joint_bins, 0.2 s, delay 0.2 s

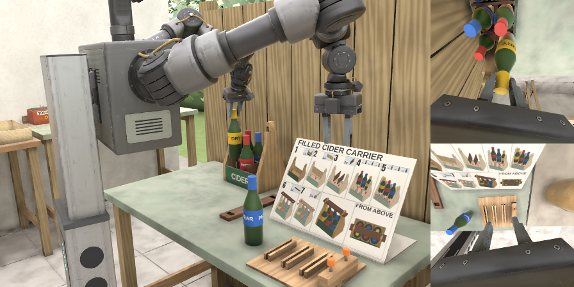R joints 122 44 -122 108 -75 18 126, 500 -350 340, 0 -1 -100, 41 -91 1, 42. L joints 118 17 -142 85 -71 16 -129, 602 364 310, 5 42 -91, -99 12 0, 28. Torso joints 775. Camera -253 -1112 592, 44 86 -23, 88 -47 -5

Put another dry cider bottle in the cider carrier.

127 127 128 127 128 128 128 98 120 131 136 123 122 122 125 0 128
